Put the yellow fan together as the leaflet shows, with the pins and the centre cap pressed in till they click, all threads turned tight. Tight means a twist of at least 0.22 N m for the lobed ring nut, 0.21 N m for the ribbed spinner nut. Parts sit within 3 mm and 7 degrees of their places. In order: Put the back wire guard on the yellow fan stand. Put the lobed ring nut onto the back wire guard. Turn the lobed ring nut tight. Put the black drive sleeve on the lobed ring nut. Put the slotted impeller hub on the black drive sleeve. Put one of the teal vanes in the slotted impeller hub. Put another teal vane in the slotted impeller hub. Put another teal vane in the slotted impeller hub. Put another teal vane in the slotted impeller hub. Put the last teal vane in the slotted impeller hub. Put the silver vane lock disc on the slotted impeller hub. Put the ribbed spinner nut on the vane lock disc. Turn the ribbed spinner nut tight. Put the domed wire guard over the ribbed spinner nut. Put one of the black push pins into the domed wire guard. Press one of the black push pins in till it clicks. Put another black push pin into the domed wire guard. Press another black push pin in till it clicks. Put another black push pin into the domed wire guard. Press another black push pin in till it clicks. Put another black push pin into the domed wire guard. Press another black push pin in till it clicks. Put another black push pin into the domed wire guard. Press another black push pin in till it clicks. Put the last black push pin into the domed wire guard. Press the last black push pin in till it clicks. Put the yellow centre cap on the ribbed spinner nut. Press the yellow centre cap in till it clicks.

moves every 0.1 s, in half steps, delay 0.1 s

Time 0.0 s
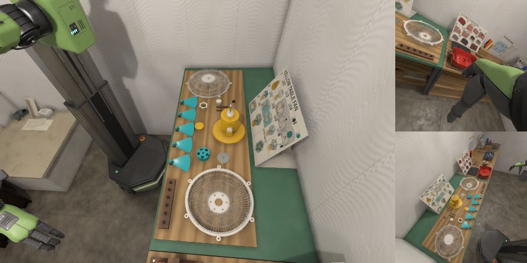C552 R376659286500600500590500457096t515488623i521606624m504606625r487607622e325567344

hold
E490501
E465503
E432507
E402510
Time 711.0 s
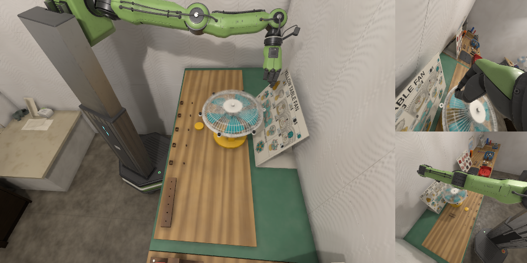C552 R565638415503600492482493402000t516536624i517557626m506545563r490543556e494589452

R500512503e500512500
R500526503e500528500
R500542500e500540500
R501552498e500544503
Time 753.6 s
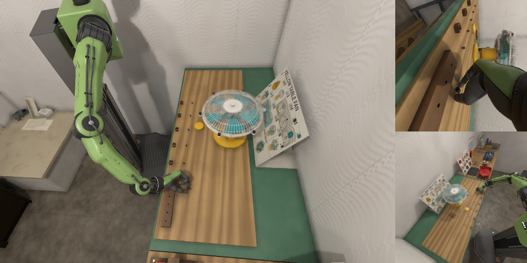C552 R474718340567570474536500593010t515529625i516564626m506543575r490540566e397632361

hold
R500500500
hold
Rt500506500i500495500
hold
R500502500t500506500i500494500
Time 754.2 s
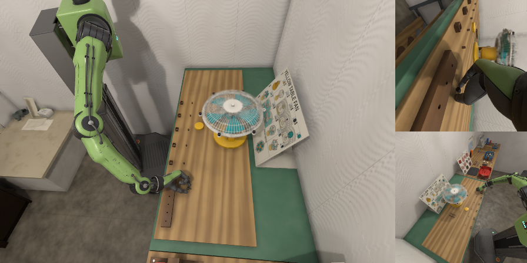C552 R474718340567569473538500593010t515529625i516564626m506543575r490540566e397632362

Rt500506500i501494500
Rt500502499i500498499
Rt501506498i501494498m500500499
Rt502510496i502490496m500500497r500500497
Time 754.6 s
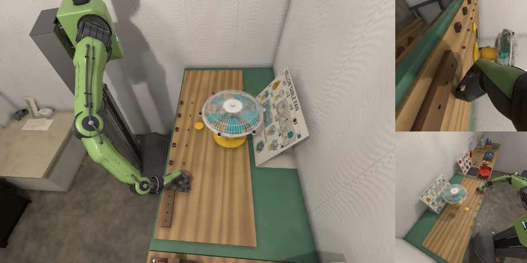C552 R474719340567569473538500593002t514535625i516559626m506543575r490540566e397632362

Rt501507498i501492498
Rt501507498i501491497m500500497r500500497
Rt501508498i502490497m500500497r500500497
Rt501507498i501491497m500500497
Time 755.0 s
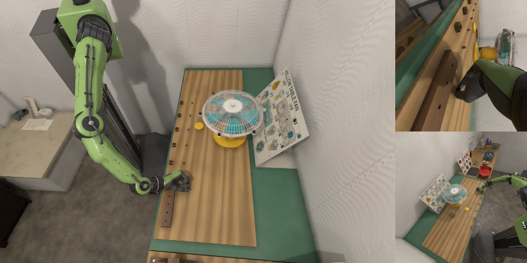C552 R474719340567569473538500593000t515536624i516559626m507544572r490540563e397632362

R500500500t501509497i501490496m500500497r500500497
R500494500500498500500i502489496m500500497r500501497
R500488498500494500500m500500497
R500482498500492500500t501507498i501493498m500500497r500501498
